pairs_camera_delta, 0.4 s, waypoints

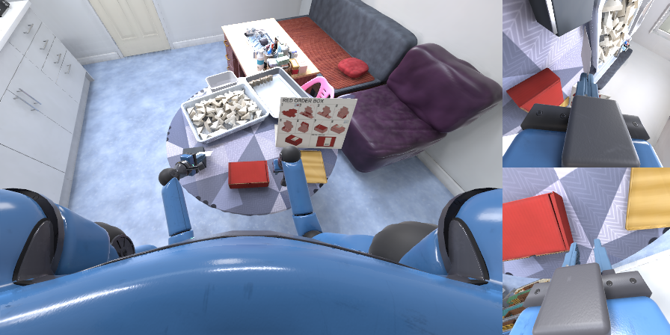R 146 20 846, 0 29 96, 100 -6 2, 30. L -248 -56 842, 32 -43 85, -3 -90 -44, 0. Base. Head 0 62. Camera 897, 0 -47 -88

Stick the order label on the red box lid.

R: position x=+0 y=+0 z=+0 | L: position x=+147 y=+14 z=-21 rotation rx=-4.2 ry=-1.0 rz=+1.5 grip=+1 | base forward=+0 left=+0 turn_left=+0.0
